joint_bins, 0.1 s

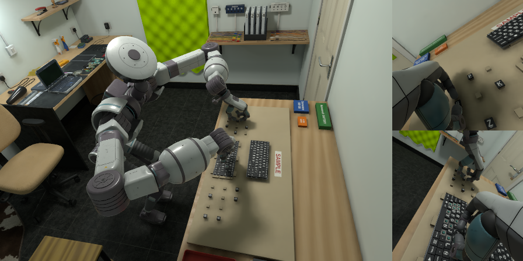R joints 150 66 -111 115 121 -56 -38, 639 -214 48, -1 0 -100, 21 98 0, 1, tips 24 43 134, 27 72 136, 9 56 78. L joints 128 49 -88 130 56 -88 85, 663 106 21, 0 0 -100, -100 -7 0, 5, tips 24 -40 133, 26 -76 135, 9 -54 93. Torso joints 269. Camera 780 -1048 964, -24 72 -65, 97 21 -11

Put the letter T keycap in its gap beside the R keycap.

129 128 128 133 115 133 151 0 128 128 128 128 128 128 128 128 128 128 128 128 128 128 128 128 11 128 128 128 128 128 128 128 128 128 128
